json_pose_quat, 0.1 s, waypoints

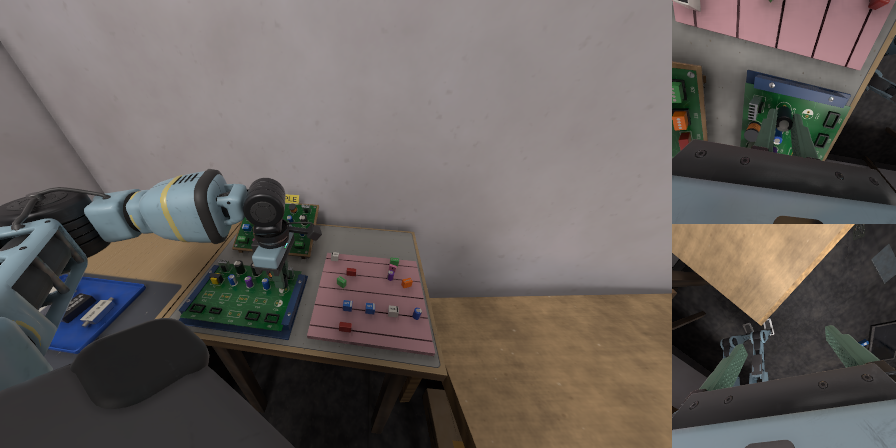R 341 -363 218, 0 0 -100, 0 -100 0, 110. L 428 341 55, 0 0 -100, -91 -41 0, 20. Base. Head 32 36. Camera 197 46 471, 69 43 -59, 53 -85 0
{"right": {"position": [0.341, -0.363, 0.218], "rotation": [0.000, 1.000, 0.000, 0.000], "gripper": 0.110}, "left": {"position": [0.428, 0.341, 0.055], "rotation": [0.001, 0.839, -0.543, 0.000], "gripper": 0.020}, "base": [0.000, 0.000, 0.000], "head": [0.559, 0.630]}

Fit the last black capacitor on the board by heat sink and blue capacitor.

{"left": {"position": [0.426, 0.343, 0.049], "rotation": [0.001, 0.839, -0.543, 0.001], "gripper": 0.011}, "base": [-0.001, 0.000, 0.000], "head": [0.557, 0.630]}
